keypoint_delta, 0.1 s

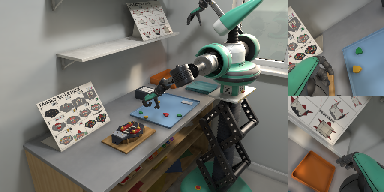R 405 257 2050, 0 100 0, -78 0 62, 96, tips 15 -12 123, 21 106 124, 4 106 125, -13 107 122, -28 104 102. L 32 717 1438, 2 100 2, 93 -1 -38, 29, tips 16 -17 107, 16 -78 107, 6 -44 74, -10 -40 66, -22 -40 59. Base. Camera 827, -1 40 92, 100 2 0

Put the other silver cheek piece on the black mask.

R500500500 L523499532493501496508500506t500500500i500500500m499500499r500500500l500500500 B500500500
